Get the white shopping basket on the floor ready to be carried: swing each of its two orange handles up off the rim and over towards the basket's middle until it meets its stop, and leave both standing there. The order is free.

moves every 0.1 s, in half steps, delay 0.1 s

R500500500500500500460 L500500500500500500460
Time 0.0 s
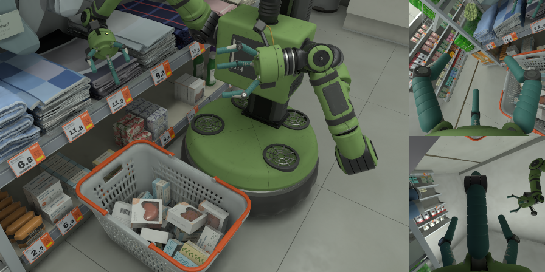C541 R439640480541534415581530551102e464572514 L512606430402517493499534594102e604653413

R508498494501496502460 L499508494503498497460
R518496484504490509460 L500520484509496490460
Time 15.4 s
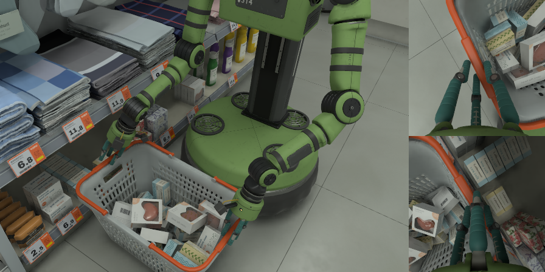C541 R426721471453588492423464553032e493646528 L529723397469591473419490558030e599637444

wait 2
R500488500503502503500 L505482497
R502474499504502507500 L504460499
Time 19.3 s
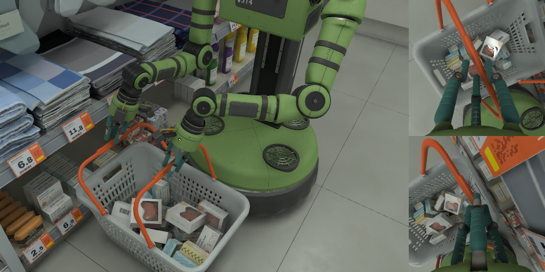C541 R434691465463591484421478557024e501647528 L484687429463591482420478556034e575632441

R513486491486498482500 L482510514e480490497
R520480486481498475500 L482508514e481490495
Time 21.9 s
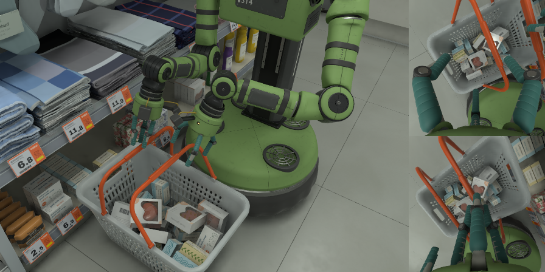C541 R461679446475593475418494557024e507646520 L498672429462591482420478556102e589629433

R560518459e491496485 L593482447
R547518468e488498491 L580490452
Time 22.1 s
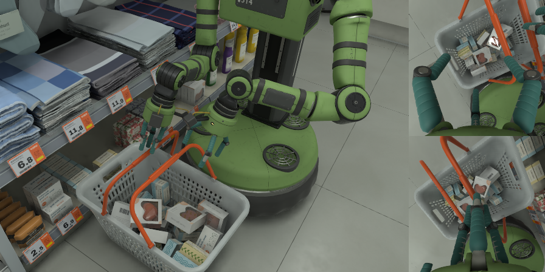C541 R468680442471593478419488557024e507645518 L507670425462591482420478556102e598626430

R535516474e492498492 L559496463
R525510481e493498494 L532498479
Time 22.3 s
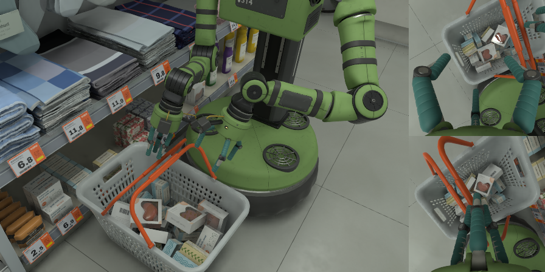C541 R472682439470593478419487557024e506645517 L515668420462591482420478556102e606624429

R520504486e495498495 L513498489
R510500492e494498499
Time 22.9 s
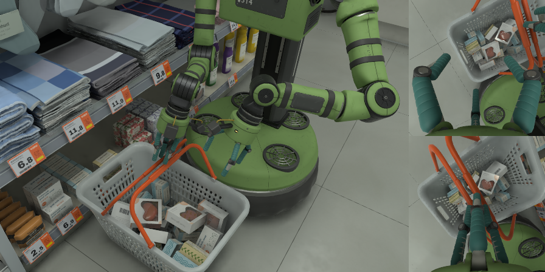C541 R476683436471593478419488557024e505644516 L519668417463591483420478556102e610622428

R508462508496500499540
R508438516490500498540
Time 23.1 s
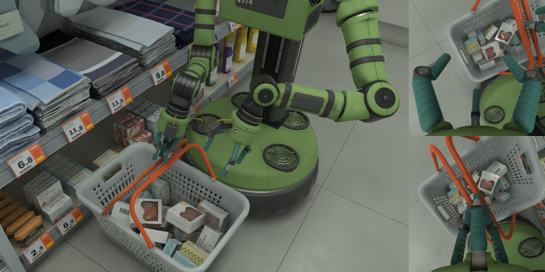C541 R477681436471593477419488557028e505644516 L519668417463591483420478556102e610622428

R501426529486500497540
R491428543484500496540
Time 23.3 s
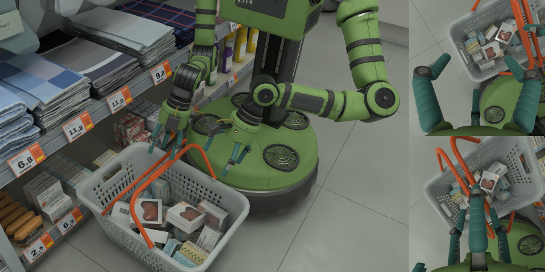C541 R478675438471592474419491557071e505645517 L519668417463591483420478556102e610622428

R485436554485498494526
R481456553487500495500
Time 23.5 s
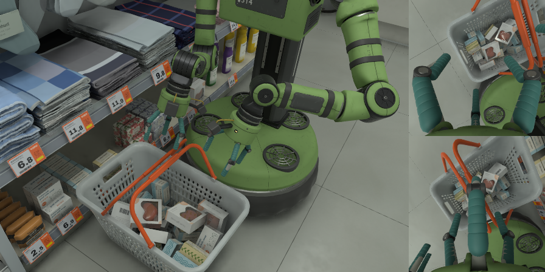C541 R477669442473591469418495558096e506646520 L519668417463591483420478556102e610622428

R481472543491500496500
R489488526
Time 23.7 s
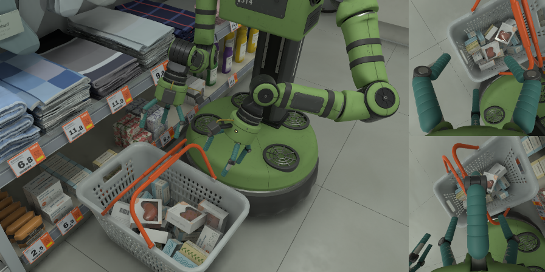C541 R475665447475590465418499558102e505647525 L519668417463591483420478556102e610622428

hold
hold
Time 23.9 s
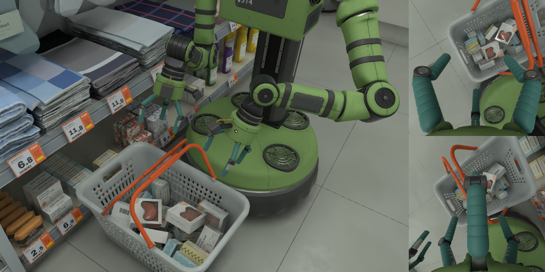C541 R474664449475590464418500557102e505647527 L519668417463591483420478556102e610622428

hold
hold
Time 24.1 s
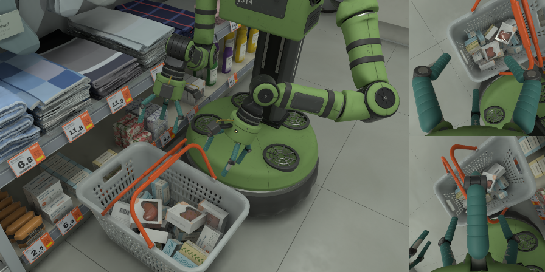C541 R474664449475590465418500558102e505647528 L519668417463591483420478556102e610622428

hold
hold
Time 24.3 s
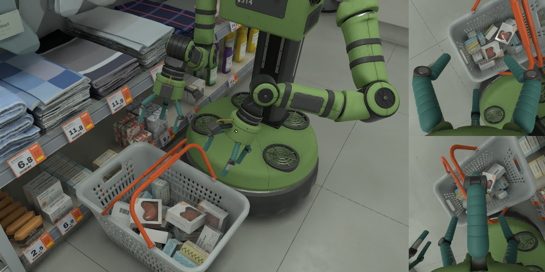C541 R474664449475590465418500558102e505647527 L519668417463591483420478556102e610622428

hold
hold
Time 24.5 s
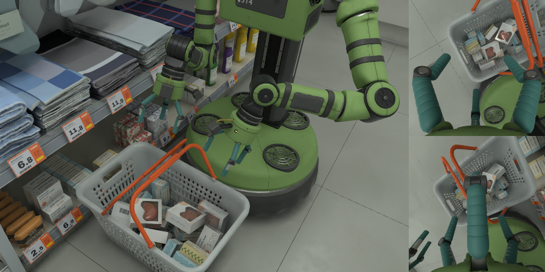C541 R474664449475590465418500558102e505647527 L519668417463591483420478556102e610622428

hold
hold
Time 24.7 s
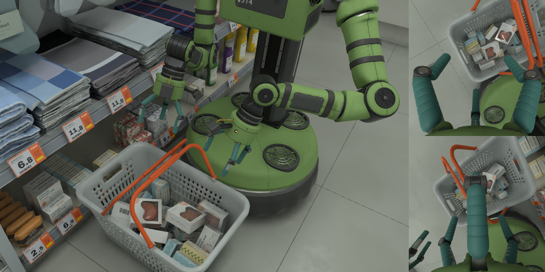C541 R474664449475590465418500558102e505647527 L519668417463591483420478556102e610622428

done
